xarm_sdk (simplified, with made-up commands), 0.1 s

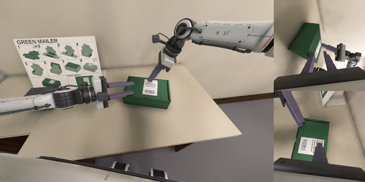R 547 -5 106, 1 38 -93, 100 -2 0, 0. L 452 88 117, 56 -79 -25, 39 -1 92, 37. Base. Camera 148 12 439, 66 10 -74, 15 -99 0
right.set_servo_cartesian([546.7, -4.9, 105.6, 179.8, -22.1, 89.1])
right.set_gripper_position(0)
left.set_servo_cartesian([452.2, 87.5, 117.0, 105.3, 17.7, 40.4])
left.set_gripper_position(248)
base.move(0.0, 0.0, 0.0)

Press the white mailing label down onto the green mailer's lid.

right.set_servo_cartesian([522.1, -5.2, 102.6, 179.8, -22.2, 89.2])
right.set_gripper_position(3)
left.set_servo_cartesian([474.3, 120.4, 123.8, 104.8, 17.7, 40.2])
base.move(-0.1, 0.0, 0.0)
